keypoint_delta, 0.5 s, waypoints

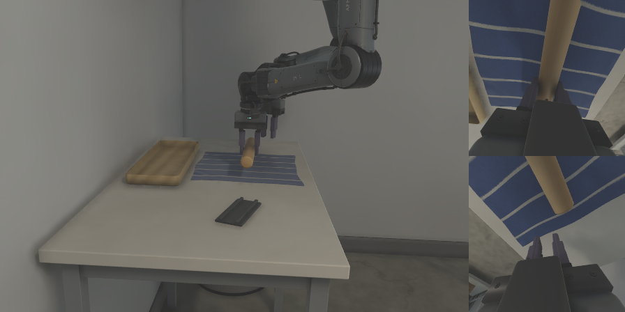R 127 293 1372, 0 100 0, -91 0 42, 24. L 55 315 1217, 0 100 0, 100 0 -9, 35. Base. Camera 374, 1 26 96, 100 -3 0

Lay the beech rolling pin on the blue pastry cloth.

R566523489505500512498501487 L512536515522501499480501503 B500500500
